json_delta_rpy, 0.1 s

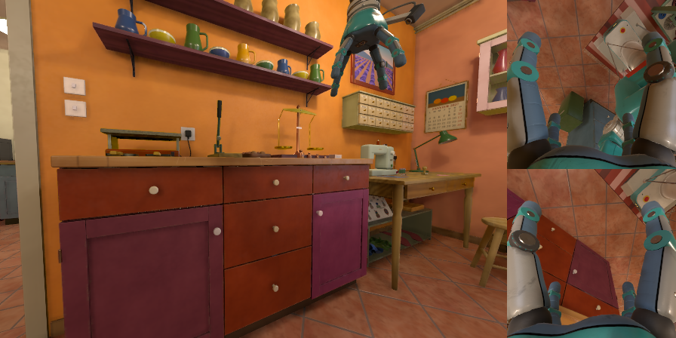R 432 -384 1060, 0 0 -100, 0 100 0, 126, tips 0 -73 123, 72 0 123, 0 72 123, -72 0 123. L 409 84 1147, 0 0 -100, 0 -100 0, 126, tips 0 73 123, 73 0 123, 0 -73 123, -73 0 123. Base. Head -21 2. Camera 165 -33 882, 93 -36 -4, -36 -93 0

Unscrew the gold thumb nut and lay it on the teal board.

{"right": {"position": {"x": 1.3, "y": 0.0, "z": -0.6}}, "left": {"position": {"x": 1.9, "y": -0.3, "z": -0.3}}, "base": {"forward": -7.2, "left": 2.3, "turn_left": -2.0}}
